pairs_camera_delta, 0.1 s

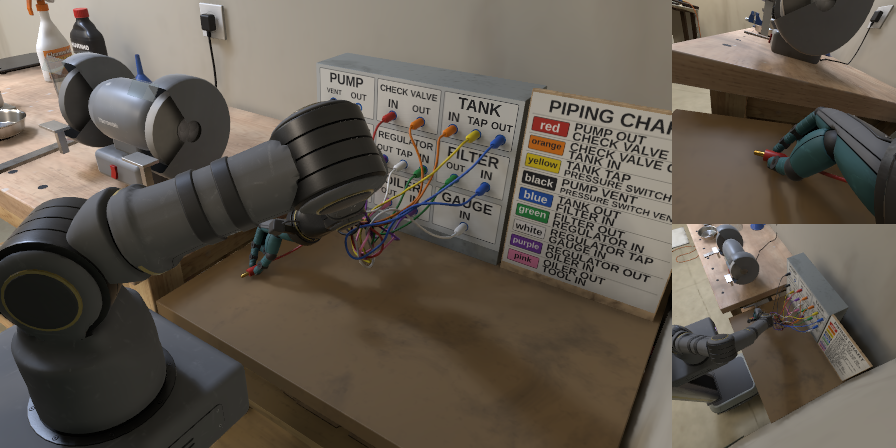R -139 70 923, -46 83 31, -45 -52 73, 1, tips 12 28 104, 14 46 105, 5 37 55. Base. Camera 550, -1 -86 -51

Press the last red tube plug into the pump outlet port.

position x=+0 y=-24 z=-15 rotation rx=-1.1 ry=+3.6 rz=+4.0 grip=-1 thumb thumb_x=+3 thumb_y=+18 thumb_z=-6 index index_x=+2 index_y=-17 index_z=-8 middle middle_x=+0 middle_y=+1 middle_z=-2 | base forward=+0 left=+0 turn_left=+0.0
